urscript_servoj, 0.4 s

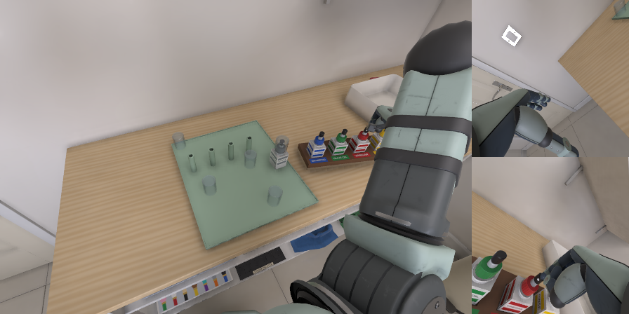R joints 145 38 -74 96 -45 19 -8, 338 -699 134, 28 -15 -95, 66 -68 31, 0, tips 18 37 68, 15 38 104, 5 37 63, -9 34 56. L joints 158 -8 -42 124 -39 -5 -15, 457 325 204, 0 0 -100, -100 0 0, 81, tips 13 10 103, 18 -89 104, 3 -89 105, -11 -90 102. Torso joints 667. Base. Head -33 48. Camera 119 -44 598, 56 -36 -75, -54 -84 0
servoj([2.5274, 0.6713, -1.2882, 1.6725, -0.7872, 0.3234, -0.1467]) # right
rq_move(255) # right
set_thumb([0.018, 0.037, 0.068]) # right
set_index([0.015, 0.038, 0.104]) # right
set_middle([0.005, 0.037, 0.063]) # right
set_ring([-0.009, 0.034, 0.056]) # right
servoj([2.7537, -0.1377, -0.7310, 2.1593, -0.6803, -0.0924, -0.2568]) # left
rq_move(0) # left
set_thumb([0.013, 0.010, 0.103]) # left
set_index([0.018, -0.089, 0.104]) # left
set_middle([0.003, -0.089, 0.105]) # left
set_ring([-0.011, -0.090, 0.102]) # left
set_torso([0.667])
set_base([0.000, 0.000, 0.0000])
set_head([-0.5742, 0.8448])

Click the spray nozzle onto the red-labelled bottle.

servoj([2.5217, 0.6684, -1.2763, 1.6711, -0.7764, 0.3230, -0.1396]) # right
set_index([0.015, 0.040, 0.104]) # right
servoj([2.7527, -0.1390, -0.7296, 2.1584, -0.6797, -0.0923, -0.2546]) # left
set_base([0.000, 0.000, -0.0003])
